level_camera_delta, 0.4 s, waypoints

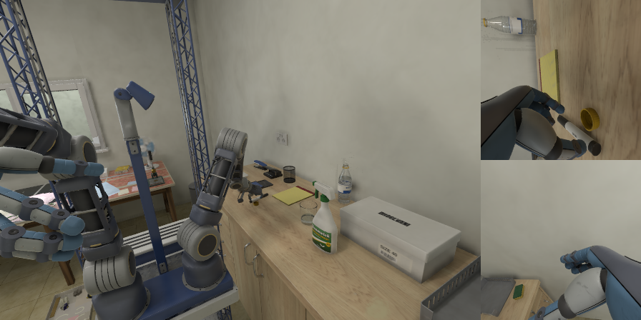R -166 85 204, 81 45 38, 30 23 -92, 81, tips 13 -10 103, 18 89 104, 3 90 105, -11 90 102. L 32 585 1143, -6 82 57, -99 -1 -10, 30, tips 12 -10 105, 13 -69 105, 5 -37 63, -9 -34 56. Camera 1540, -3 30 95, 100 9 0

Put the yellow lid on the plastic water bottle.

R500500500 L500534500500500500501t500500500i500500500m500500500r500500500
